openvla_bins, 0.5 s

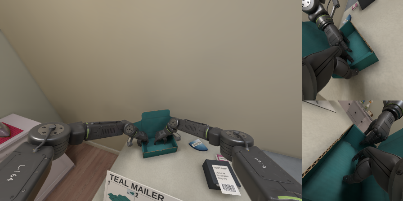R 60 299 698, 0 83 56, -100 5 -8, 34, tips 13 7 104, 13 71 106, 5 36 62, -8 34 55, -18 31 46. L -56 290 658, -9 84 53, -94 9 -31, 9, tips 13 -27 103, 13 -60 105, 5 -37 59, -8 -34 53, -18 -33 48. Base. Camera 1450, 0 -83 -55

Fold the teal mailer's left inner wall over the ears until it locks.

128 128 128 128 128 128 118 128 128 128 128 128 128 128 128 128 128 128 128 128 128 128 127 125 126 144 157 84 0 128 126 128 128 129 128 128 128 128 128 128 128 128 128 128 128 128 128
